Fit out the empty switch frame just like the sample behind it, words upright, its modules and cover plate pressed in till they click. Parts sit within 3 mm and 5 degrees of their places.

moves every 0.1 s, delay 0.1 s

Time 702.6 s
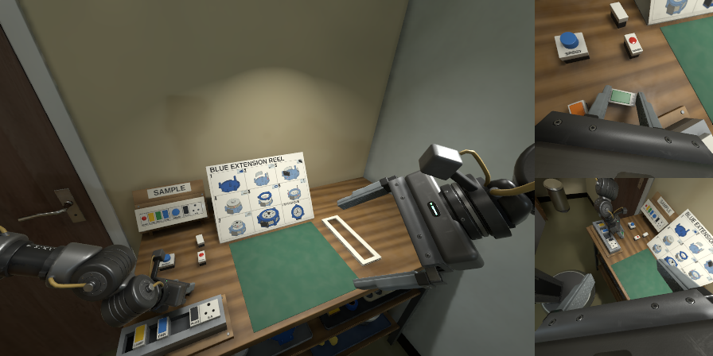C530 R528562307431566531503460592110e633540284 L435650346512576564598500481044e366567308

hold
L499491499500501500500
L499481498500503500500
L499475494500509500500
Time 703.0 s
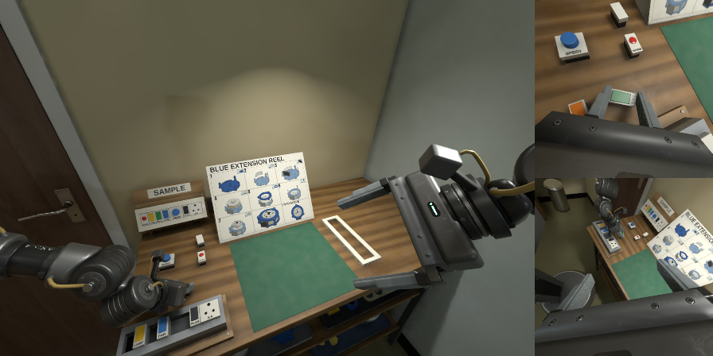C530 R528562307431566531503460592110e633540284 L435647346513576564598500480044e365565307

L499476489500516500500
L498479486500522500500
L498481483500526499500
L498483480500528499500
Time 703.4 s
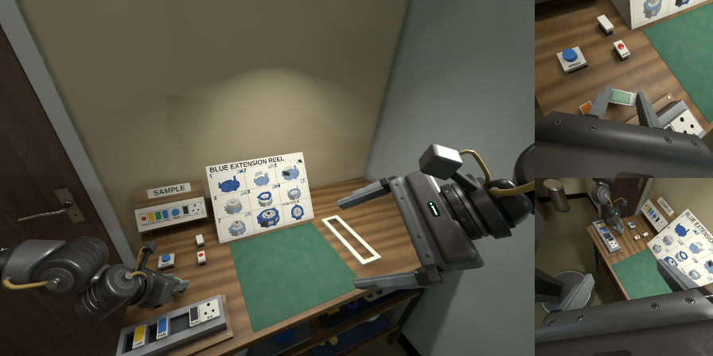C530 R528562307431565531503460592110e633540284 L434639342525576560592501460044e355563295

L498485477500529499500
L497488473500529500500
L496490469500528500500
L496493464500526499500
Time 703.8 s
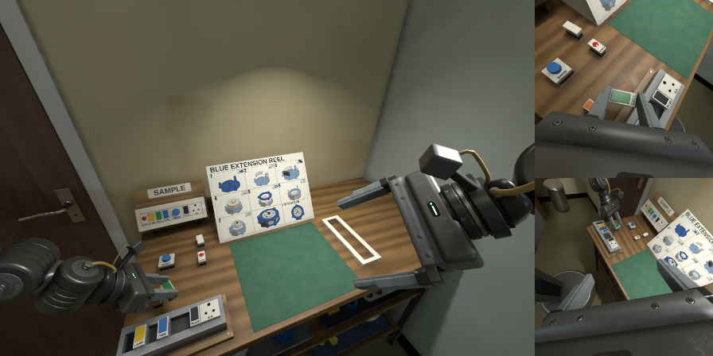C530 R528562307431565531503460592110e633540284 L433632331550576542564500423044e344564272

L496496462500523499500
L496501465500517500500
L497505472499511500500
L498508483499505500500
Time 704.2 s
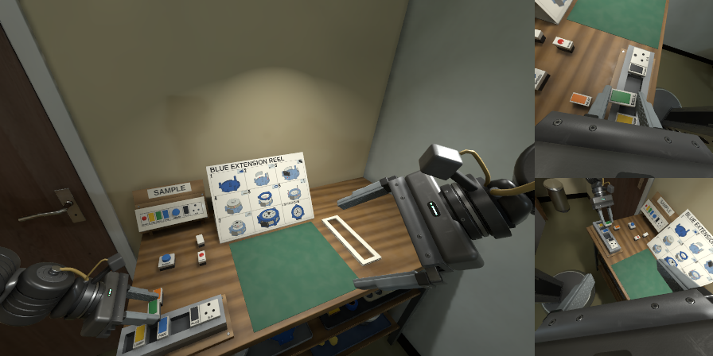C530 R528562307431565531503460592110e633540284 L432631317561575527540500408044e341564262

L499509492
L499506497
hold
hold
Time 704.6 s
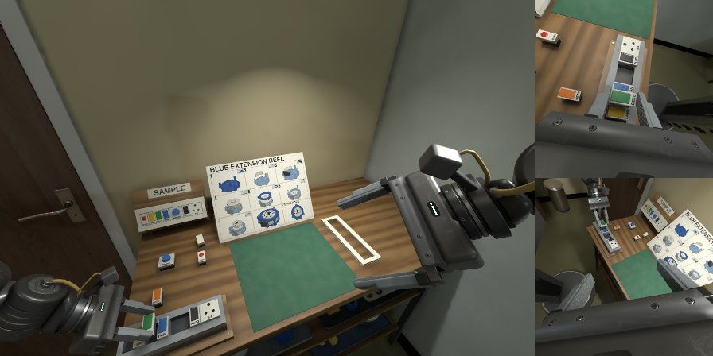C530 R528562307431566531503460592110e633540284 L431634312562575523536500407044e341565259

hold
hold
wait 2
L501505500500501501500
L501510500
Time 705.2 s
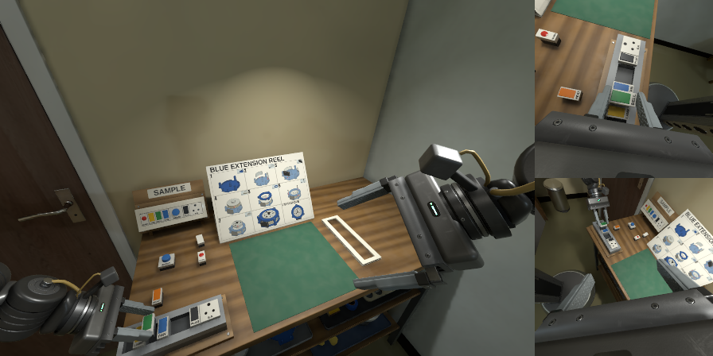C530 R528562307431566531503460592110e633540284 L431635312561576523535500406044e341565260

L500513500
L500512501501499500500
L500512500
L500511499
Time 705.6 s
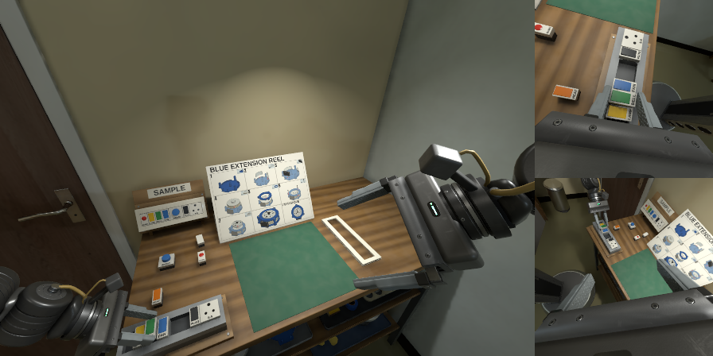C530 R528562307431566531503460592110e633540284 L431639312561576524536500407044e341565261

L500511500
L500511500
L500513500
L500515500
